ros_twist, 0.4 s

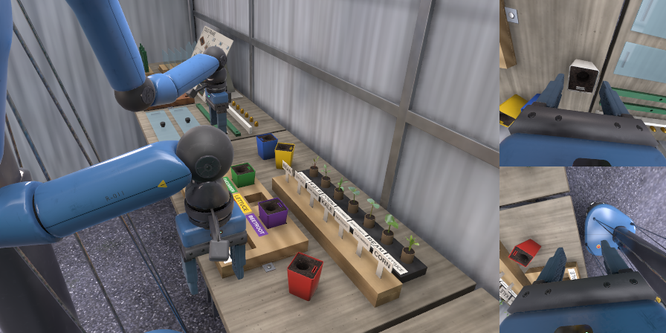R 260 -222 1002, 0 0 -100, -98 -17 0, 67. L 379 496 945, 0 0 -100, -17 99 0, 67. Base. Camera 218 -656 1457, 20 84 -50, 97 -23 -1

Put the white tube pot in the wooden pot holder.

right_twist: {linear: {x: 0.000, y: 0.000, z: 0.000}, angular: {x: 0.00, y: 0.00, z: 0.00}}
right_gripper: {position: 0.067}
left_twist: {linear: {x: 0.003, y: -0.002, z: -0.079}, angular: {x: 0.00, y: 0.00, z: 0.00}}
left_gripper: {position: 0.067}
cmd_vel: {linear: {x: 0.000, y: 0.000}, angular: {z: 0.000}}
